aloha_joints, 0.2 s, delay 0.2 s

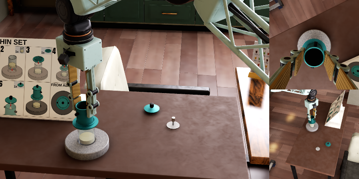R joints -47 61 59 0 60 -99, 729 745 168, 0 0 -100, 56 83 0, 55. Torso joints 216. Camera -427 448 938, 85 10 -52, 11 -99 -1
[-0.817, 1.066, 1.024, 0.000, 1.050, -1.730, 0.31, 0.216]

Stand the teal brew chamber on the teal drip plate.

[-0.817, 1.067, 1.021, 0.000, 1.051, -1.730, 0.40, 0.216]
